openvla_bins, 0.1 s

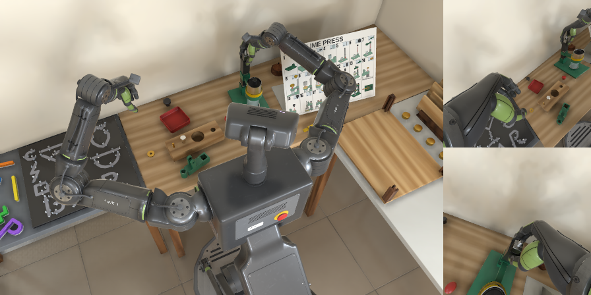R 97 -361 1556, -23 62 75, -32 -78 54, 25, tips 15 25 124, 24 64 125, 6 64 125, -10 43 56, -22 41 51. L -270 -139 1183, 28 50 82, 15 82 -55, 35, tips 16 -21 125, 21 -72 125, 5 -72 125, -13 -72 122, -27 -75 109. Base. Camera 1309, -3 -56 -83

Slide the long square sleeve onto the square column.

128 129 130 128 128 128 26 128 128 128 128 128 128 128 128 128 128 128 128 128 128 128 128 128 128 128 128 128 95 128 128 128 128 128 128 128 128 128 128 128 128 128 128 128 128 128 128
